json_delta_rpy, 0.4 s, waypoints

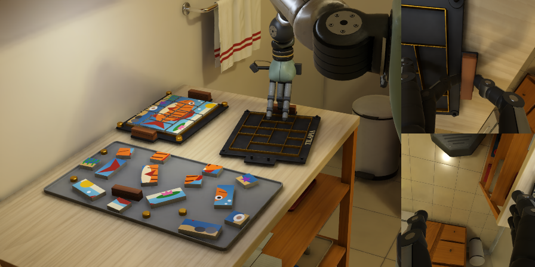R 405 72 1056, 0 0 -100, 0 100 0, 126, tips 0 -75 145, 23 74 147, 0 74 147, -23 74 147. L 593 419 885, -1 0 -100, 100 -6 -1, 13, tips 0 15 144, 23 -87 141, 0 -15 146, -23 -87 141. Base. Camera -1057 202 1632, 86 25 -45, 25 -97 -6

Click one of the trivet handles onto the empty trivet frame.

{"right": {"position": {"x": -0.5, "y": -0.5, "z": 0.6}, "rotation": {"roll": 0.1, "pitch": -0.1, "yaw": 0.0}}, "left": {"position": {"x": 0.2, "y": 0.5, "z": -0.3}, "rotation": {"roll": 0.1, "pitch": -0.3, "yaw": 0.0}, "grip": 0.12, "thumb": {"thumb_x": 0.0, "thumb_y": 1.1, "thumb_z": 0.1}, "index": {"index_x": 0.0, "index_y": 0.1, "index_z": -0.3}, "middle": {"middle_x": 0.0, "middle_y": -1.4, "middle_z": 0.3}, "ring": {"ring_x": 0.0, "ring_y": 0.1, "ring_z": -0.3}}, "base": {"forward": 0.0, "left": 0.4, "turn_left": 0.0}}
